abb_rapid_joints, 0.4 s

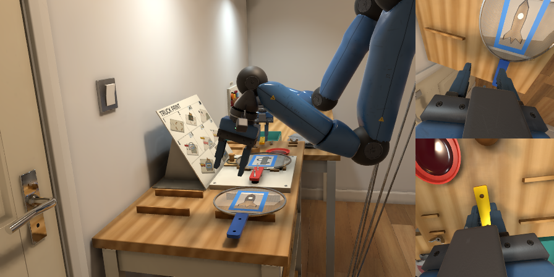R joints 35 24 78 7 -105 -128, 492 -473 40, 2 14 -99, 100 8 3, 23. L joints 9 3 125 0 -111 -100, 471 281 150, 29 5 -96, -96 2 -29, 54. Torso joints 740. Base. Camera 257 1170 443, 28 -93 -23, -96 -27 -6
T_ROB_R: MoveAbsJ [35.3,23.6,77.6,7.4,-104.6,-128.2], vmax, fine, tool0;
T_ROB_R: g_MoveTo 23.0;
T_ROB_L: MoveAbsJ [9.5,3.4,125.1,-0.1,-111.5,-100.1], vmax, fine, tool0;
T_ROB_L: g_MoveTo 53.6;
Set_torso [740.5];
Set_base [0.0,0.0,0.0];

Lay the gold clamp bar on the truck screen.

T_ROB_R: MoveAbsJ [28.7,10.7,100.2,10.4,-109.8,-121.2], vmax, fine, tool0;
T_ROB_R: g_MoveTo 0.0;
T_ROB_L: MoveAbsJ [9.6,3.5,125.1,-0.1,-111.5,-100.2], vmax, fine, tool0;
Set_base [0.0,0.1,0.0];
